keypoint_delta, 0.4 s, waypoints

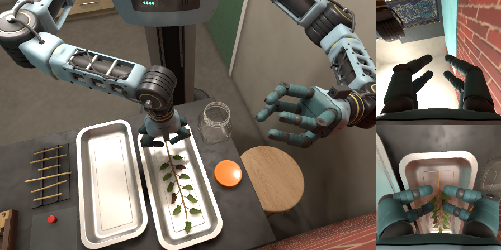R -62 578 301, 0 100 0, 97 0 25, 15, tips 19 -16 109, 19 16 109, -19 16 109, -19 -16 109. L 135 307 200, -93 -24 -27, 31 -18 -93, 22, tips 19 19 131, 19 -19 131, -19 -19 131, -19 19 131. Base. Camera 635, 0 86 52, 100 0 0

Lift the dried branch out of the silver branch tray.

R500500500496500499505500502t500500500i500500500m500500500r500500500 L467502487480638614535668588t500500500i500499500m500499500r500501500 B500500500
